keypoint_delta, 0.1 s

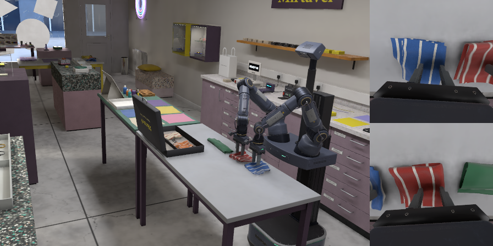R 401 889 2210, 0 100 0, -51 0 86, 42. L 479 887 2054, 0 100 0, -36 0 93, 42. Base. Camera 1774, 1 30 95, 100 -4 0

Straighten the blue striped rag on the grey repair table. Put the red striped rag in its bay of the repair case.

R500518501500499499500500499 L500519500500499501500500501 B500500500
